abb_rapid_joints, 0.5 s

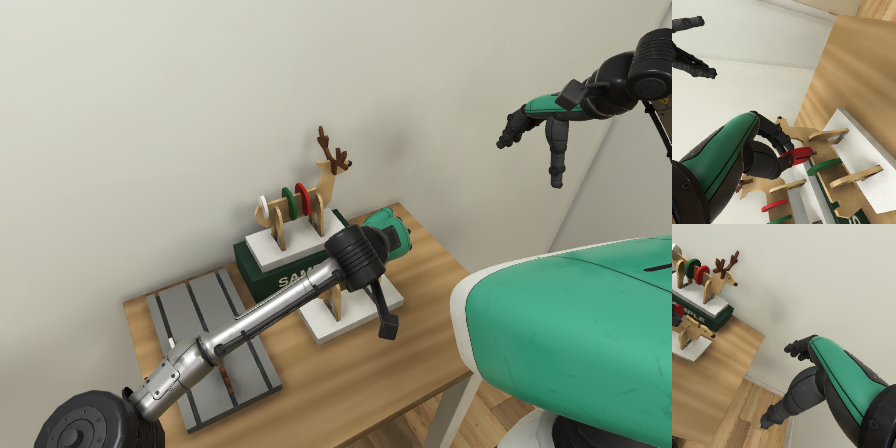R joints 95 60 -31 118 -101 115 -136, 453 -266 318, 0 0 -100, 100 0 0, 96, tips 15 -12 123, 21 106 124, 4 106 125, -13 107 122, -28 104 102. L joints 97 43 -71 127 59 -62 -11, 498 -12 177, 67 3 -74, -7 100 -2, 2, tips 15 -38 124, 24 -55 125, 7 -55 125, -10 -43 57, -21 -41 52. Torso joints 157. Base. Camera 51 272 730, 65 -32 -68, -43 -90 2
T_ROB_R: MoveAbsJ [95.1,60.5,-30.5,117.8,-101.4,114.6,-136.4], vmax, fine, tool0;
T_ROB_R: g_MoveTo 96.0;
T_ROB_R: Set_thumb [15.0,-11.9,123.1];
T_ROB_R: Set_index [21.1,105.6,124.2];
T_ROB_R: Set_middle [4.0,106.2,125.3];
T_ROB_R: Set_ring [-12.5,106.7,121.6];
T_ROB_R: Set_little [-28.1,104.4,102.2];
T_ROB_L: MoveAbsJ [97.2,43.1,-71.2,127.5,59.2,-62.1,-11.4], vmax, fine, tool0;
T_ROB_L: g_MoveTo 2.2;
T_ROB_L: Set_thumb [15.0,-38.0,124.2];
T_ROB_L: Set_index [23.9,-55.1,125.3];
T_ROB_L: Set_middle [6.9,-55.3,125.1];
T_ROB_L: Set_ring [-9.9,-42.6,57.2];
T_ROB_L: Set_little [-21.3,-40.8,52.2];
Set_torso [156.8];
Set_base [0.0,0.0,0.0];

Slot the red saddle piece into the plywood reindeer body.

T_ROB_L: MoveAbsJ [95.6,43.4,-72.1,128.0,57.1,-61.1,-11.0], vmax, fine, tool0;
T_ROB_L: g_MoveTo 0.0;
T_ROB_L: Set_thumb [15.9,-46.1,121.6];
T_ROB_L: Set_index [22.5,-51.4,124.0];
T_ROB_L: Set_middle [6.2,-52.3,124.0];
T_ROB_L: Set_ring [-10.0,-42.9,57.0];
T_ROB_L: Set_little [-20.9,-40.8,52.2];
